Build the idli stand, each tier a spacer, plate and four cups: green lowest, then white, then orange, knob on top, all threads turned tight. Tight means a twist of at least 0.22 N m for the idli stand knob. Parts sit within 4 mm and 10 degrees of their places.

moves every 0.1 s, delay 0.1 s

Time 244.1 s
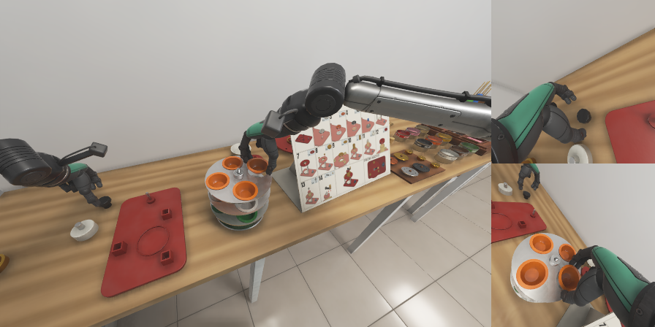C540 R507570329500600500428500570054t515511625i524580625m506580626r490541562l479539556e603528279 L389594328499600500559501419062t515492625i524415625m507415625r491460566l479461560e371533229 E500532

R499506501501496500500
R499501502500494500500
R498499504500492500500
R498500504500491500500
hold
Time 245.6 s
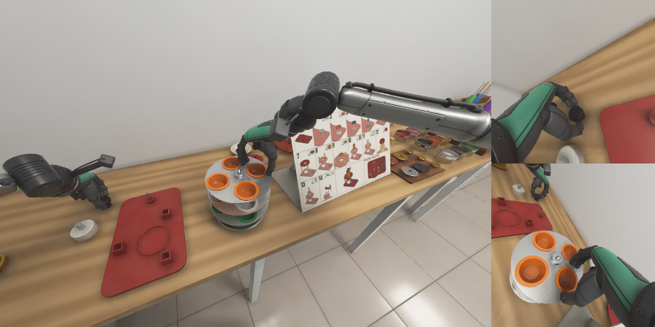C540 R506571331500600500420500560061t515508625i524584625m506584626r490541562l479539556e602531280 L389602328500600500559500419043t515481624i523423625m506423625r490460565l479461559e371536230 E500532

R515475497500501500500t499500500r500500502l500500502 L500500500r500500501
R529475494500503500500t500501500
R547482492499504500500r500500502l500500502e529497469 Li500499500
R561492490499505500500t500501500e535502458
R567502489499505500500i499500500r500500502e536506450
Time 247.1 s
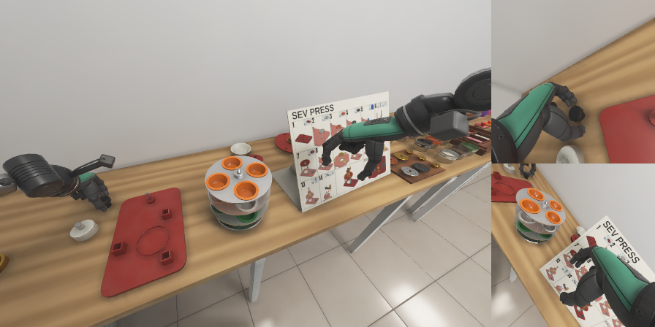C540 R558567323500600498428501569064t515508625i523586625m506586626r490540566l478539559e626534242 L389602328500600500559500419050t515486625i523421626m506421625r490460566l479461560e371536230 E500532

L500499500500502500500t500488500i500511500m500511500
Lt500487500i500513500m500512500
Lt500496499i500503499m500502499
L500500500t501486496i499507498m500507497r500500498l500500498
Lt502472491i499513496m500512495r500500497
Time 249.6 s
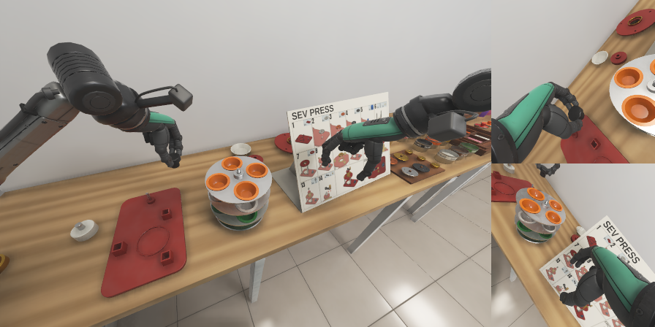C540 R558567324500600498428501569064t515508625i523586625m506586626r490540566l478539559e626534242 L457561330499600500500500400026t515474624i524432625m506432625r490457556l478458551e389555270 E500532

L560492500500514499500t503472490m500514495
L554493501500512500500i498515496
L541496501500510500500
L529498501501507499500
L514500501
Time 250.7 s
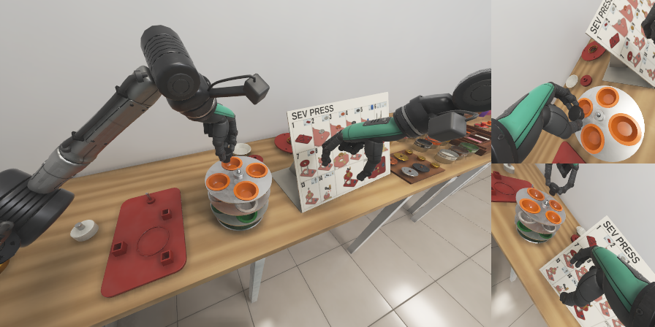C540 R558567324500600498428501569064t515508625i523586625m506586626r490540566l478539559e625534242 L486558331500600500476500403026t515474624i524433625m506432625r490457556l478458551e411555288 E500532

L513501491e501488504
L518502487t503476492e505489505
L518504487e508496505
L513503491501500500500
Lt503474491m499513495
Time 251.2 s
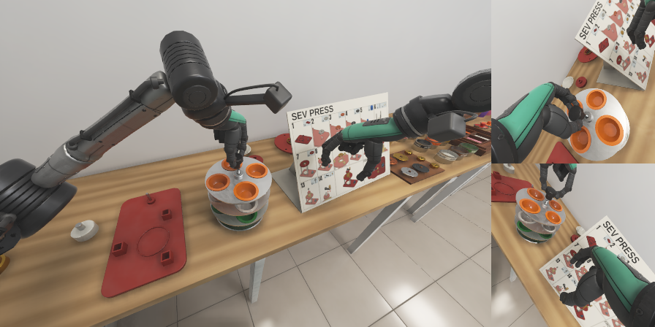C540 R558567324500600498428501569064t515508625i523586625m506586626r490540566l478539559e625534242 L493560326500600500476500403027t515474624i524433625m507432625r490457556l478458551e412552290 E500532

hold
hold
L500500500i498514496
hold
L500502500
L500505500499500500500
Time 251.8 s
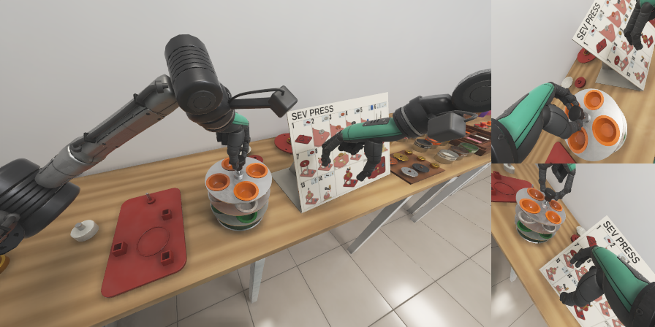C540 R558567324500600498428501569064t515508625i523586625m506586626r490540566l478539559e625534242 L494560326500600501476501403026t516474624i524433625m506432625r490457556l478458551e413552290 E500532

L500506499
L500506499
L500505500
hold
hold
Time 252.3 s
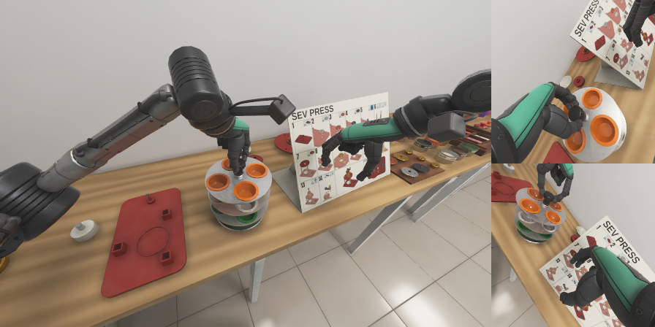C540 R558567324500600498428501569064t515508625i523586625m506586626r490540566l478539559e626534242 L494563326500600500476500403026t516474624i524433625m506432625r490457556l478458551e413553289 E500532

hold
L500501499500506500500
L500501499500513500500
L500501499500523500500
L500501498499533500500
L499501498499543500500
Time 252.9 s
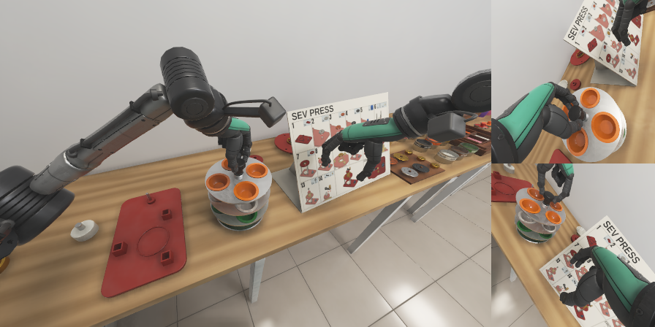C540 R558567324500600498428501569064t515508625i523586625m506586626r490540566l478539559e626534242 L494563326500600501460500408026t516474624i524433625m506432625r490457556l478458551e410554288 E500532

L499502498499550500500
L500501498500553500500t503474491i497515495
L500501499500554500500
L499501499500554499500
L499501499499554499500t503472490i498516495m500514495
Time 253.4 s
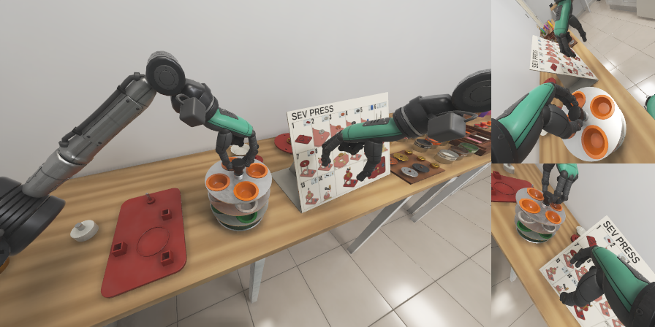C540 R558567324500600498428501569064t515508625i523586625m506586626r490540566l478539559e626534242 L494563326499600500405499470026t516474624i523432625m506432625r490457556l478458551e408557286 E500532

L500501499499554500500t503470489m500515494
L500501499500553500500i498517495
L500501498500545500500e526483514
L500501498500534500500e516478510
L500501499500519500500t503470489i498515495m500514495
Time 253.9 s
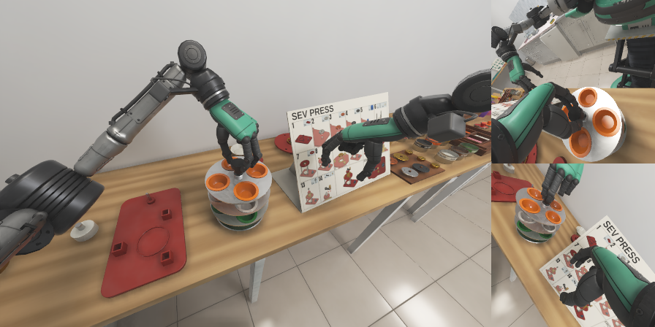C540 R558567324500600498428501569064t515508625i523586625m506586626r490540566l478539559e625534242 L494563326500600500417500556026t516474624i523433625m506433625r490457556l478458551e422553293 E500532

Lt502471490m500513495
L500501498499502500500
Lt502473491i499514496
L500501499m501512496
L500499499500500500500
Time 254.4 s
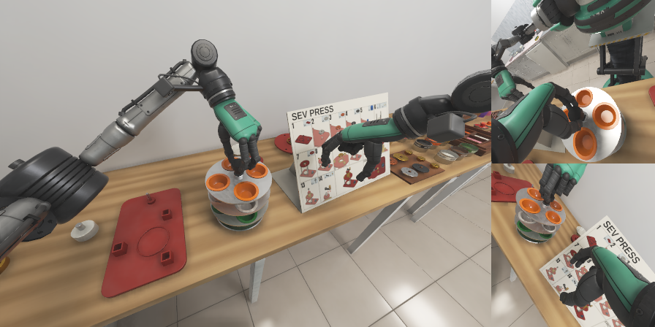C540 R558568324500600498428501569064t515508625i523586625m506586626r490540566l478539559e626534242 L494563326500600500428500569026t515474624i523433625m505433625r490457556l478458551e425550294 E500532

hold
L500500499
hold
L500499499
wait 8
L500501498501494500500t502485496i499508498m500507498e492497499
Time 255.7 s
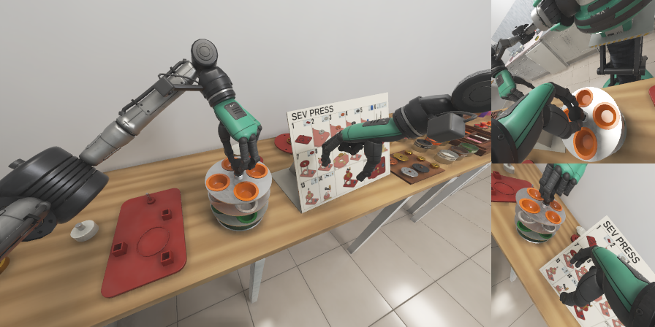C540 R558568324500600498428501569064t515508625i523586625m506586626r490540566l478539559e625534242 L494563326500600500428500569027t515474624i524433625m507432625r490457556l478458551e425550294 E500532

L500502498501487500500t500499500i500501500m500501500e482495495
L500502498500477500500t500501500i500499500m500499500
L499502498500468500500t501501500i500498500m500498500
L499502499500458500500t501500500i500497500m500497500
L500500500500452500500t501501500i500496500m500497500e465501483
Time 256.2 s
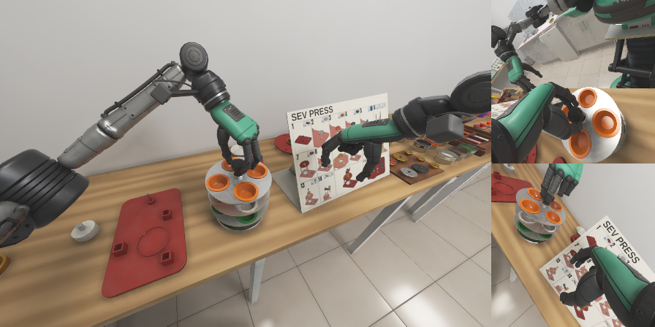C540 R558568324500600498428501569064t515508625i523586625m506586626r490540566l478539559e625535243 L494564325499600501411499545031t514478625i524432625m507431625r490457556l478458551e416550292 E500532

L500499500500449499500t501504500i500496500m500496500r500501502l500501501
L500499499501449499500t501503500r500502506l500501503
L500499499501449499500t500501500m500499500r500502504l501503504
L501499499500449499500r500503504l501501505
L501499500500449499500r500502504
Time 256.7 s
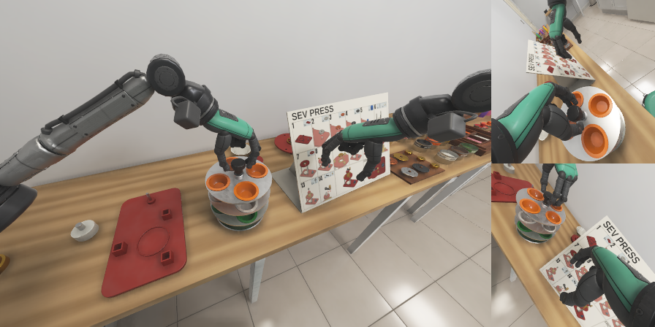C540 R558567324500600498428501569064t515508625i523586625m506586626r490540566l478539559e626534243 L494564325499600501409500459039t515480625i524427625m507426625r490459560l478460554e402548284 E500532

L501499500500449500500l500500503
L501500500500449500500l500501502
L501500500500450500500r500500502l500500502e527487518
L501499500500457500500
L500499500500467500500r500499501e523486512
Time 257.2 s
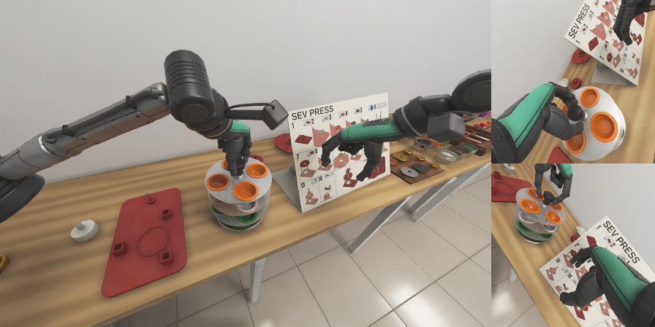C540 R558567324500600498428501569064t515508625i523586625m506586626r490540566l478539559e626534242 L494563325500600501476501403038t515480625i524427625m507426625r490461564l478461558e408543288 E500532

L500500500500481501500r500499501
hold
hold
hold
Le499496500
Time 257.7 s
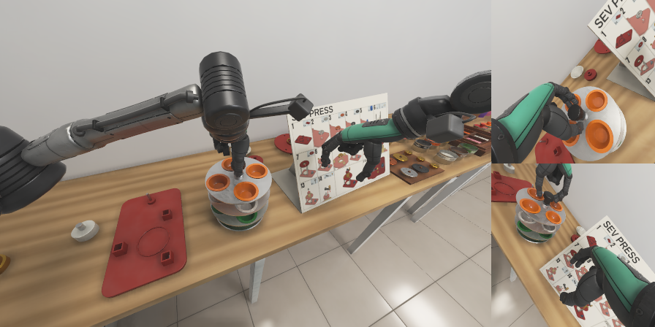C540 R558568324500600498428501569064t515508625i523586625m506586626r490540566l478539559e625535243 L494564325499600501507501400038t515480625i524427625m507426625r490460566l478461559e414539292 E500532

Le495484498
Le493473496
Le493466494
Le495465493
Le497465492
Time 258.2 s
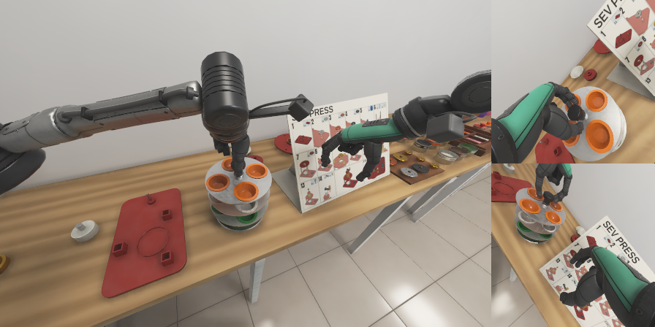C540 R558568324500600498428501569064t515508625i523586625m506586626r490540566l478539559e626534243 L494564325499600501507501400038t515480625i524427625m507426625r490460566l478461559e412530291 E500532

Re500502500 Le498466491
Le498466489
Le500466488
Le502473490
L499499500
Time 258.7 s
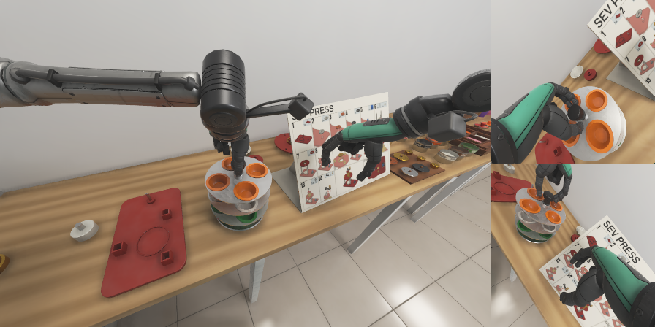C540 R558567324500600498428501569064t515508625i523586625m506586626r490540566l478539559e626535242 L494563325500600501507501400038t515480625i524427625m507426625r490460566l478461559e412512285 E500532

hold
hold
Lt500499500m500501500
L500499501499505500500t500495500i500505500m500505500
L500498501499513499500
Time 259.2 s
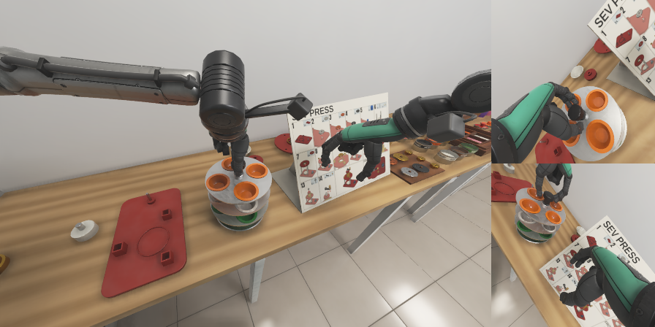C540 R558568324500600498428501569064t515508625i523586625m506586626r490540566l478539559e626535242 L494563325500600501507501400038t515480625i524427625m507426625r490460566l478461559e412509284 E500532

L500498501500523499500t500498500i499500500m500501500e480506491
L499499500500532499500t501491498i499503499m499503498r500500499l501500499
L499499500500542500500t501480494i499508497m499508496r500500497l501500497
L500500500500549500500t502474491i499512497m499512495
L500500500500552499500t501475491i499513497r500500497
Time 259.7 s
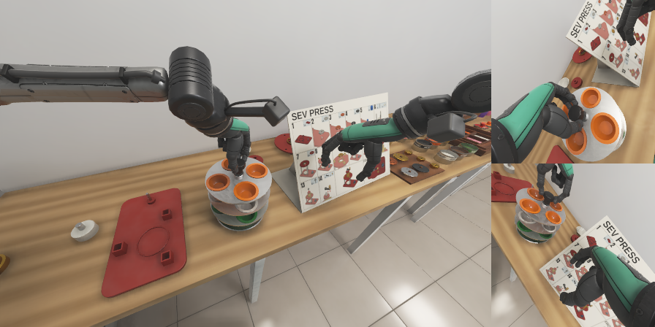C540 R558568324500600498428501569064t515508625i523586625m506586626r490540566l478539559e626535243 L494563326500600500462500408028t516474624i523430625m506430624r490460565l479460558e402514280 E500532

L500499500500552499500t502473490i498515496m500514495r500500497l500500498
L500499500500552499500m500514496l500500498e499520505
L501500500500552499500t501476492i498513496m500512496r500500497l500499498
L501500500500552500500t501479493i499512497m500511497r500500497l501499498
L501500500500553500500t500482494i499509498m500508497l500499498
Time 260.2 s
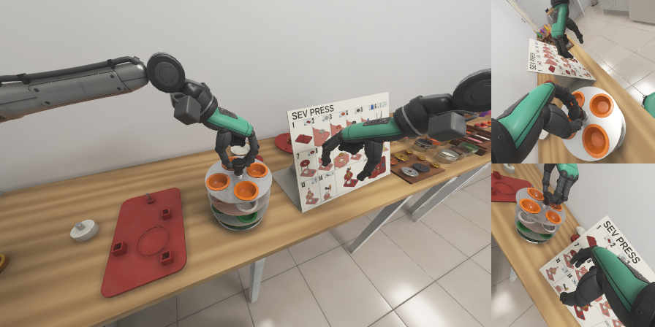C540 R558567324500600498428501569064t515508625i523586625m506586626r490540566l478539559e626535242 L494563326500600500403500475027t516473624i523431625m506431625r490460560l479460555e398525281 E500532

L501500499500554500500t500484496i500508499m500507498r500499498l500499498e534511523
L501500499500555499500t499486497i499507499m500506499l500500498
L501500499500555500500t499487497r500499498l500499498
L500500499500554500500t499488497i499505499m501505499r499499499e548500519
L500500499500546501500t499491498i500504499m501503499
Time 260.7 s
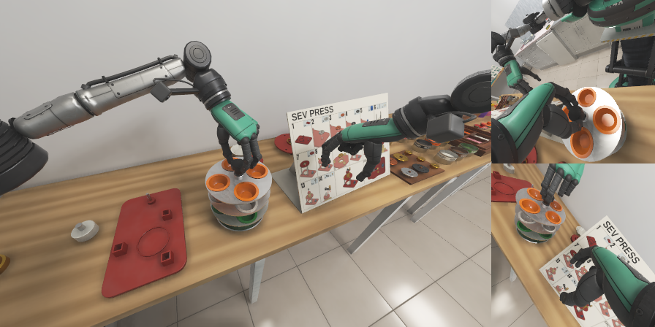C540 R558568324500600498428501569064t515508625i523586625m506586626r490540566l478539559e626535243 L494563326501600500423501564028t516474624i523431625m506432625r490459557l479459552e416532292 E500532

L501500499500536501500t499492498i500503499m501502499r499498499
L500500498500522501500t499493498i500502499m500502499
L500500498501510501500
Lt499489498i499504500m500503499
Lt500483496i499506499m500506498
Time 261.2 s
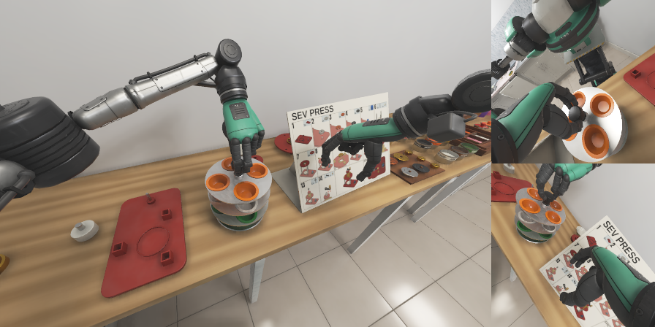C540 R558568324500600498428501569064t515508625i523586625m506586626r490540566l478539559e625535242 L494563326502600499467501594029t515476624i524431625m506431625r490457556l478458551e430531296 E500532

Lt500481495i499507498m500507497
L500500499500495502500t500493498i500503499m500503499
L500499498501489503500t500501500i500499500m500499500
L500499498501479503500t500502500i500498500m500498500e480497494
L499500499501469501500t501502500i500497500m500497500
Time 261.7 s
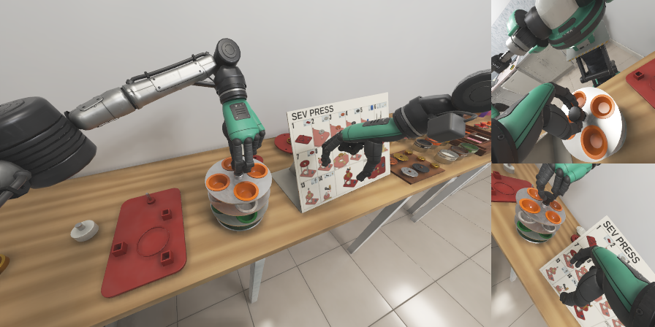C540 R558568324500600498428501569064t515508625i523586625m506586626r490540566l478539559e625535242 L494563326499600500458499591031t514477624i524432625m507431625r490457556l478458551e429531296 E500532

L499500499501458500500t501501500i500497500m500497500
L498500499501449500500e454498482
L499499499501444500500
L499499500501443500500m500499500r500501502l500501501
L500500500501444499500t500501500i500499500r500501504l500502504e464486475
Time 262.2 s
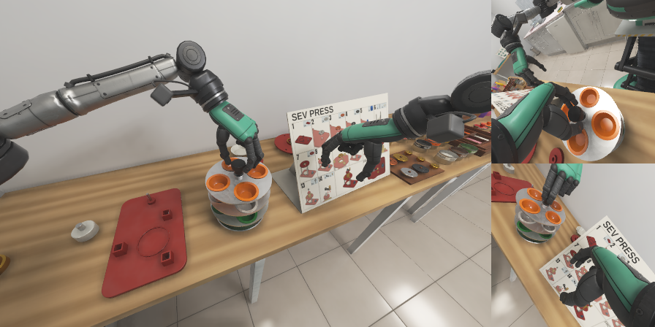C540 R558568324500600498428501569064t515508625i523586625m506586626r490540566l478539559e626535243 L494563326498600501405498530035t515479624i524428625m507428625r490457556l478458551e409530289 E500532

L500500500501445499500l501503504
L500499499501446499500r500501506l501501505
L500499499502448500500
L501499499502449500500r500501505l500500503e502473493
L501500499501448500500
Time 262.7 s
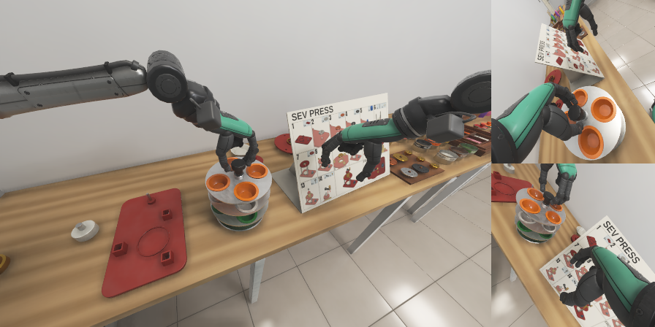C540 R558568324500600498428501569064t515508625i523586625m506586626r490540566l478539559e626535243 L494563326498600501421499439037t515479624i524427625m507427625r490459563l479460557e397521279 E500532

L501500500501447500500l500500502
L501499501501445500500e533475513
L500499500501444500500l501500501
L500499500501443500500e548478516
L500500500501443501500
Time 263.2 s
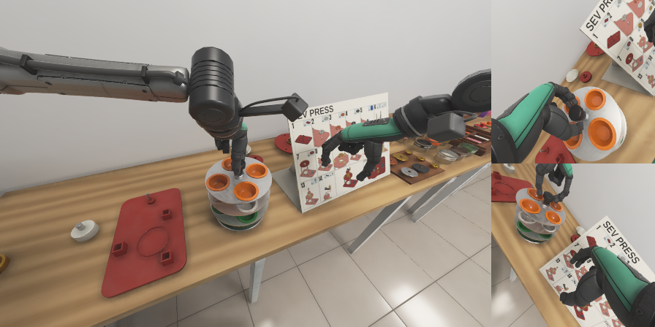C540 R558567324500600498428501569064t515508625i523586625m506586626r490540566l478539559e626535243 L494563325500600501505501400037t515479624i524427625m507427625r490460566l479461559e409508283 E500532

L500500500501443501500e555486513
L500500499500447501500e553480504
L500499499500457501500e545477496
L500498499500470501500
L500499499500485500500
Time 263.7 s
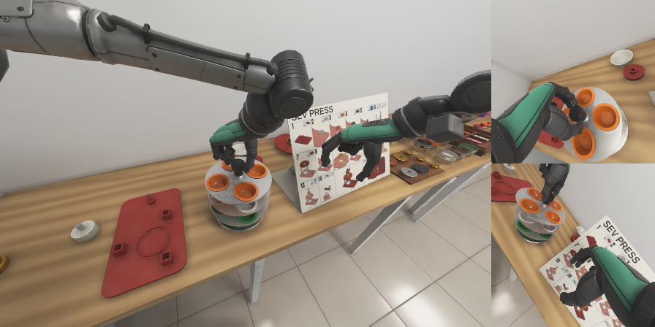C540 R558568324500600498428501569064t515508625i523586625m506586626r490540566l478539559e625535243 L494563325499600501580502440037t515479624i524427625m507427625r490460566l479461559e434498286 E500532

hold
hold
hold
hold
L500500500499506500500t500499500m500501500
L500500501499513499500t500495500i500504500m500504500
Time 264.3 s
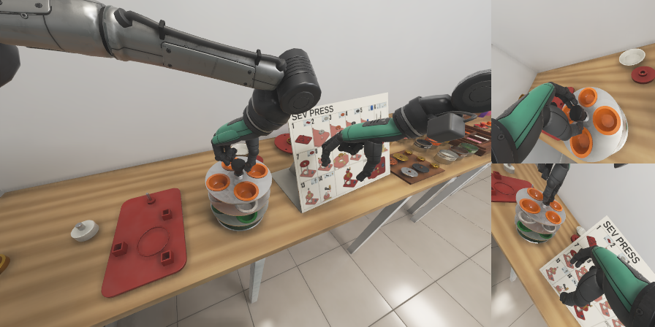C540 R558568324500600498428501569064t515508625i523586625m506586626r490540566l478539559e626535243 L494563325499600501585501447037t515479624i524427625m507427625r490460566l479461559e437498286 E500532

L500500501500523499500e482497495
L499500500500532500500m500504500
L499499500500541500500t500494499
L500499500500547500500t502481494i499508498m499508497r500500498l500500498e457505490
L500500500500550500500t503469489i498514496m499513495r500500497
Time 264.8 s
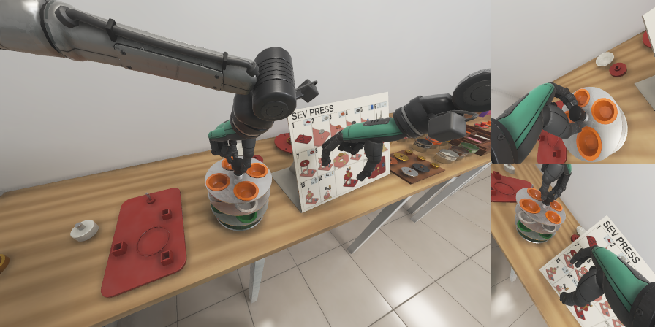C540 R558567324500600498428501569064t515508625i523586625m506586626r490540566l478539559e625535242 L494563326499600500552500415030t515476624i524430625m507431625r490460566l479461559e426498284 E500532

L499500500500551499500t502471490l501500497e453514486
L499499500499551499500i499514496m500513495r500500497
L499499500499549500500t501475492i499513497m500512496r500500497l501499498
L500500501500538499500t500478493i499512497m500511496l500500498
L500499501500525499500t500481494i498509498m500509497r500500497l500500498
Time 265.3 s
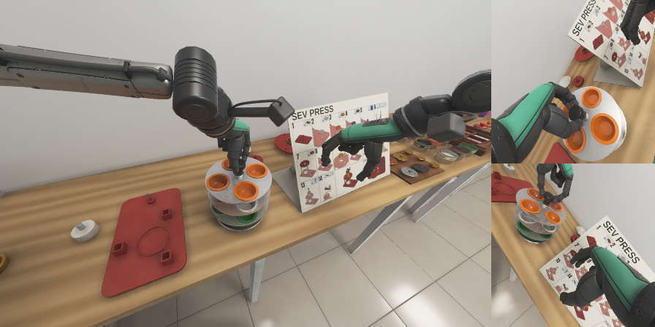C540 R558567324500600498428501569064t515508625i523586625m506586626r490540566l478539559e626535242 L494563326499600500466500406027t516473624i524431625m506432625r490460562l479460556e404506278 E500532

L500499500500518499500t499484496i499507499m500507498l500500498
L500500500500516500500t499488497i499506499m500505499r500499497l500499498e493505497
L500500500500516500500t499490498i499505499l500499498
L500500500499518500500t499492498i499503499m500503499r500499498
L500500500499528500500t499493498r500499498l500499499
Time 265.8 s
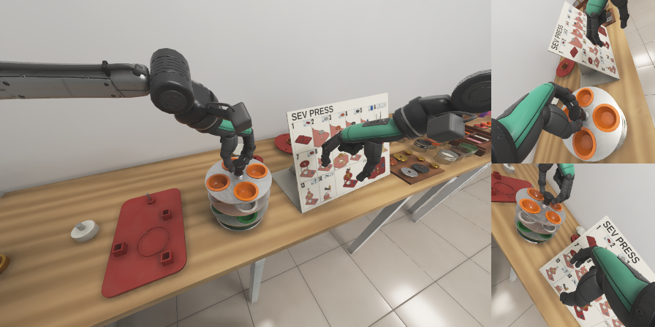C540 R558568324500600498428501569064t515508625i523586625m506586626r490540566l478539559e625535243 L494563326499600501434500425028t515474624i524431625m506431625r490459558l478459552e399511277 E500532

L500500500499540500500l500499499
L500500500500548500500t499490498i500505499m501505499r500498499
L500500500500551500500t500484496i499508498m500508497
L500500500500552500500t500481495i499509498m500509497e520518520
L500500500499552499500t500482495
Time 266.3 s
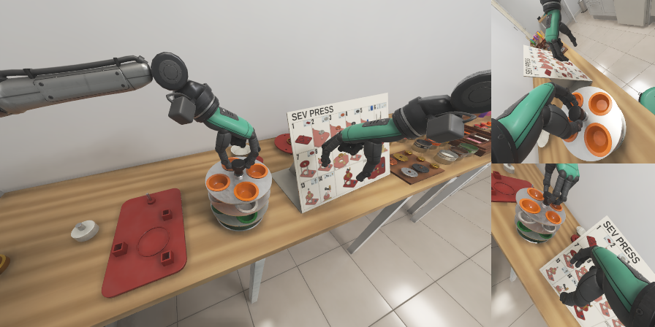C540 R558568324500600498428501569064t515508625i523586625m506586626r490540566l478539559e626535243 L494563326499600500401499485028t515474624i524431625m506431625r490457556l478458551e400523281 E500532

L500500500500552500500
L500500500500551500500t500483495e541507523
L500500499500551500500t500484496m500508498
L500500499500551500500t500485496i499507498
L500500499500545500500e543499514
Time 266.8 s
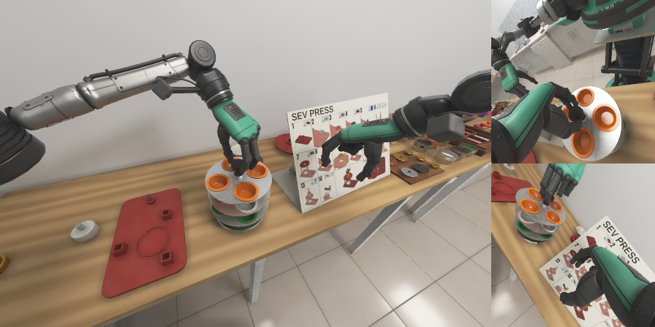C540 R558568324500600498428501569064t515508625i523586625m506586626r490540566l478539559e626535242 L494563326500600500428500569027t514474624i524432625m506431625r490457556l478458551e417528292 E500532

L501500499500535501500t501486497i499506499m500507498
L500500499500521501500t501486497i499505499m500506498
L500500499501509501500t500487497
L500500499501502501500t500488497i500504499m501504498
Lt499489497
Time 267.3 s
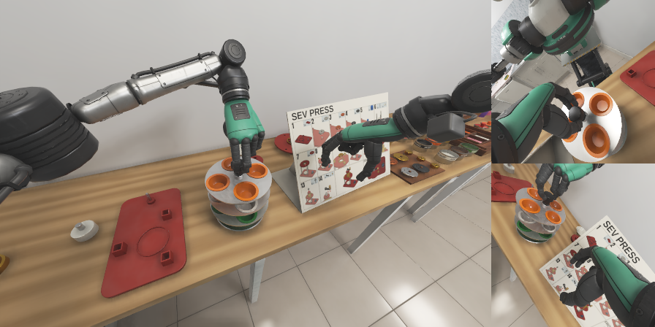C540 R558568324500600498428501569064t515508625i523586625m506586626r490540566l478539559e625535242 L494563326501600499472501596028t515475624i523432625m506432625r490457556l478458551e431528296 E500532

Lt499491498i500503499m500503499
L499500499501495501500t500496500i499501500m500502500
L499500499501489501500t501500500i499500500m499500500
L499500499501479501500t501501500i499499500m500499500
L500500500501469500500t501501500i500498500m500498500e472499493
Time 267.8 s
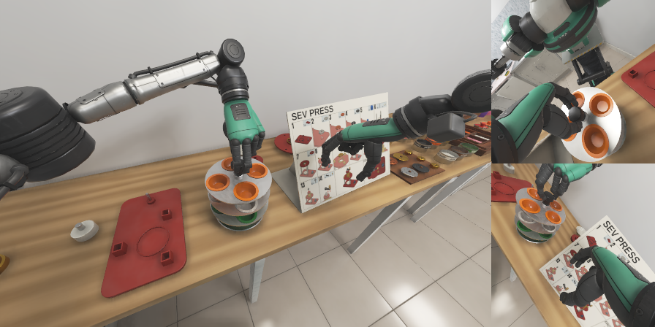C540 R558568324500600498428501569064t515508625i523586625m506586626r490540566l478539559e625535243 L494563326499600500466500594030t514476625i523432625m506431625r490457556l478458551e429528296 E500532

L499500500501458500500t501502500i500497500m500497500
L499500500501449499500t501502500i500497500e453496482
L499500499501444499500m500498500r500500501l500500501
L499499499501443499500r500501502l501502503e454489473
L500498500501444499500r500502506l501503503
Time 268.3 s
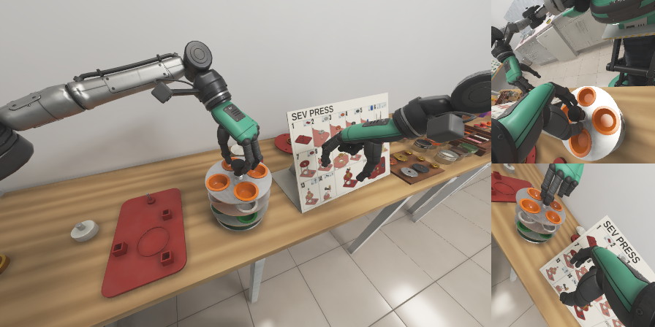C540 R558568324500600498428501569064t515508625i523586625m506586626r490540566l478539559e626535242 L494564326498600501410498544036t515479624i523428625m506428625r490457556l478458551e410527289 E500532

L501498500501445499500l501502503
L501499500501447499500e480477478
L500499499501449499500r500500502l500500502
L500499499501450499500i501499500r500500502
L501500499501450499500l500500502e509470494
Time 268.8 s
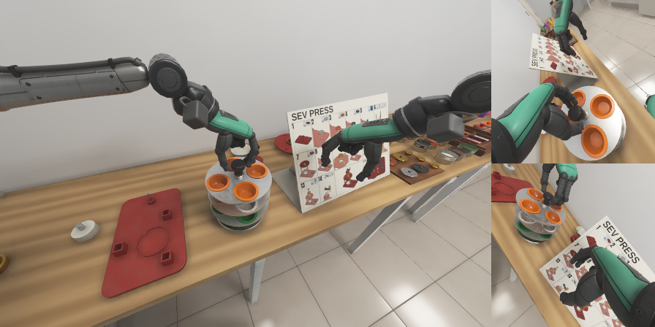C540 R558568324500600498428501569064t515508625i523586625m506586626r490540566l478539559e626535243 L494564326498600500413499451037t515479624i523428625m506427625r490459562l479461555e398517278 E500532

L501499500501449499500r500500502
L501499500501447500500l500500502
L501499500501444500500r500500502e541471511
L501499500501443500500r500501501l501500502
L500499500500443500500r500501501e554479513
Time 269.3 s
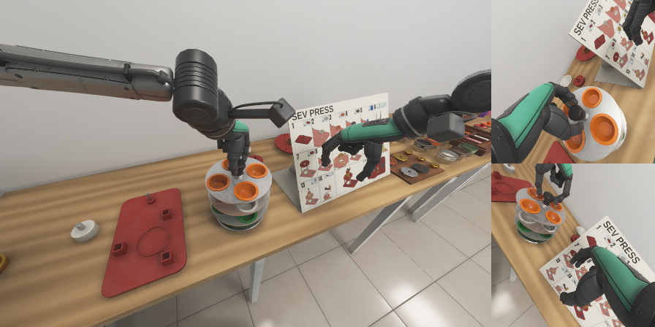C540 R558568324500600498428501569064t515508625i523586625m506586626r490540566l478539559e626535243 L494563325500600501486501401037t515480624i524427625m506427625r490459565l478461558e409502279 E500532

L500500500500443500500
L500500500500442501500
L501500499500442501500e551501512
L501500498499445500500
L501500498499455500500e535502504
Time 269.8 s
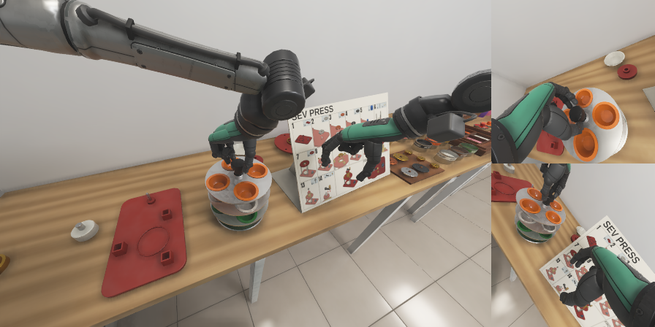C540 R558568324500600498428501569064t515508625i523586625m506586626r490540566l478539559e625535243 L494563326500600502577501437037t515480624i524427625m506427625r490460566l479461559e434497285 E500532

L500500499499468500500e527496498
L500499499500483500500
L500499499500494500500
hold
hold
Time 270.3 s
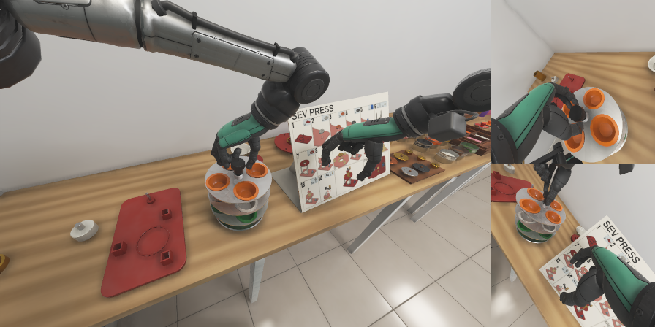C540 R558567324500600498428501569064t515508625i523586625m506586626r490540566l478539559e625535243 L494563325499600501598501481037t515480624i524427625m506427625r490460566l479461559e445496285 E500532

hold
L500500500500501500500t500499500
L500500500500506500500t500495500i500504500m500505500
L500500501499513499500
L500500501499523499500i500504500
L499500501500532500500t500494499i499502500m500502499e479492494
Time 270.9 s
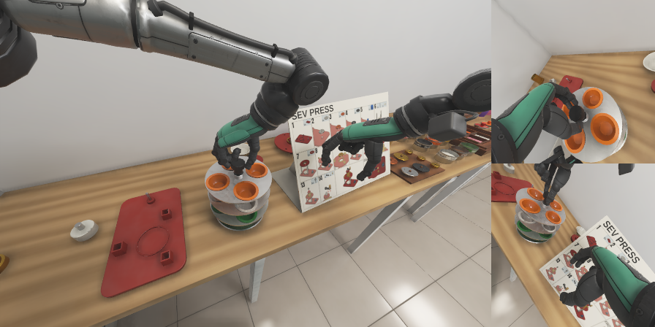C540 R558567324500600498428501569064t515508625i523586625m506586626r490540566l478539559e625535242 L494563325500600500596500472031t515477625i524430625m506431625r490460566l479461559e444496285 E500532

L499499500500543500500t501481495i499507498m500507497r500500498l500500498
L500499500500552500500t501479494i499508498m500508497r500500497
L499500500500556500500l501500497e451501489
L499499500500557499500t500479494i499509498m500510497r500500497
L499500500500557499500t500478494i499510498r500500497l501499497e446514487
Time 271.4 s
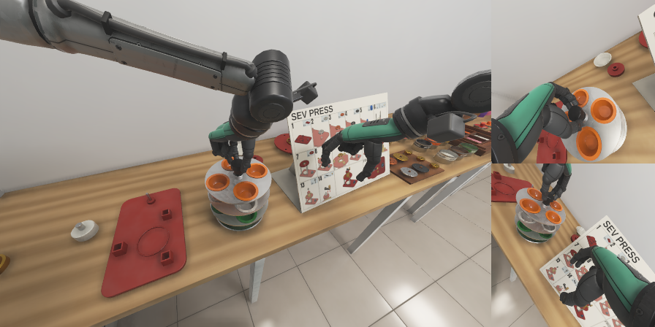C540 R558568324500600498428501569064t515508625i523586625m506586626r490540566l478539559e625535243 L494563326500600500548500412027t516474624i524432625m506432625r490460563l479461557e427494282 E500532

L499500500500556500500t500480494i499509498
L499500500500555500500t499482495i499507498m500508497r500500497l500500498
L499500501500554499500t499487497i499505499m500506498l500500498e462529491
L499500501500552499500t498490497i499504499m500505498r499500497l500500498
L500500501500549499500t498491498i499504499m500504499r499499498
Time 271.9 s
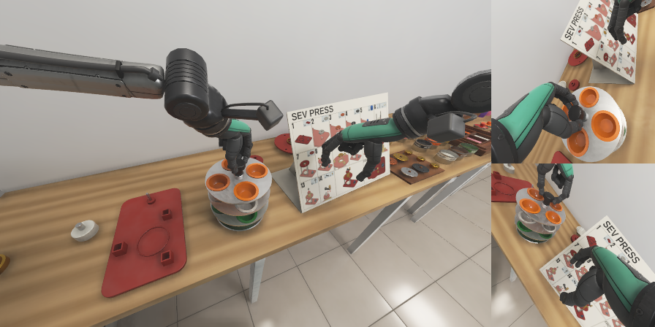C540 R558568324500600498428501569064t515508625i523586625m506586626r490540566l478539559e626535243 L494563326499600500452500412028t516474624i524431625m506432625r491460559l479460554e403505276 E500532

L500500501499548499500l500499499
L499500501499549500500t498489497m500505498r500499499l500499499
L499500501499550500500t499487497i500505499m500506498r500499499
L500500501499553500500r500499499l500499499
L500500501498556500500t499486497i499507499m500508498r500499499
